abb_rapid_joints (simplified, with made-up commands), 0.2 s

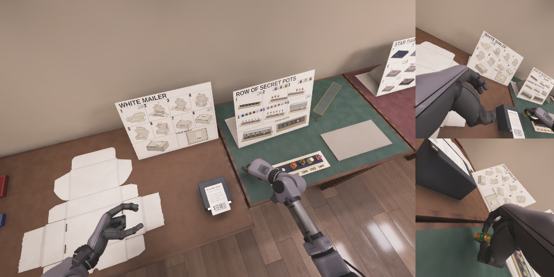R joints -10 17 96 52 -39 -63, 460 -299 36, 39 -2 -92, 69 67 28, 9, tips 14 29 109, 22 59 111, 5 45 63, -12 43 56, -28 40 51. L joints -26 23 134 52 -51 52, 369 171 236, 8 -90 -43, -95 -19 23, 48, tips 15 -15 124, 23 -78 125, 5 -78 125, -11 -40 66, -27 -38 59. Torso joints 581. Base. Head -17 60. Camera 223 -20 877, 47 -15 -87, -30 -96 0
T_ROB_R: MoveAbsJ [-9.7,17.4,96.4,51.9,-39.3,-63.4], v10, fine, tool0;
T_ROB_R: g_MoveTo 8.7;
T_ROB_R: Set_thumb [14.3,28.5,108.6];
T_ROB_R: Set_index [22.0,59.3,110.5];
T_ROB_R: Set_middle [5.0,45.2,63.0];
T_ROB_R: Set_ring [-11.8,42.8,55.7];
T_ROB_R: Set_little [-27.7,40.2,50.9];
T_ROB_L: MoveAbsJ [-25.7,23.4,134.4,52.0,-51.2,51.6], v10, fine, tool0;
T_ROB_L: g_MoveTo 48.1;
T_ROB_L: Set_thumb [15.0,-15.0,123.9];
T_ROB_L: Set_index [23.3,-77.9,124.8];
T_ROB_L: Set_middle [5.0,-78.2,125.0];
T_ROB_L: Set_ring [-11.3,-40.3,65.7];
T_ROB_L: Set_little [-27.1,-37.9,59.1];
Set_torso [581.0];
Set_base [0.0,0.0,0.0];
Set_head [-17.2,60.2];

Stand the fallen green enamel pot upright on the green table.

T_ROB_R: MoveAbsJ [-10.4,18.8,96.0,56.5,-38.0,-82.2], v100, fine, tool0;
T_ROB_R: g_MoveTo 0.0;
T_ROB_R: Set_thumb [16.7,39.3,105.2];
T_ROB_R: Set_index [21.0,47.5,103.8];
T_ROB_R: Set_middle [5.0,45.2,62.9];
T_ROB_R: Set_ring [-11.7,42.9,55.6];
T_ROB_R: Set_little [-27.3,39.4,51.6];
T_ROB_L: g_MoveTo 47.8;
T_ROB_L: Set_thumb [15.1,-14.8,123.9];
T_ROB_L: Set_index [23.5,-77.9,124.8];
T_ROB_L: Set_middle [5.0,-78.0,125.0];
T_ROB_L: Set_ring [-11.6,-40.7,65.5];
T_ROB_L: Set_little [-27.1,-37.9,59.2];
Set_base [0.0,-0.2,0.0];
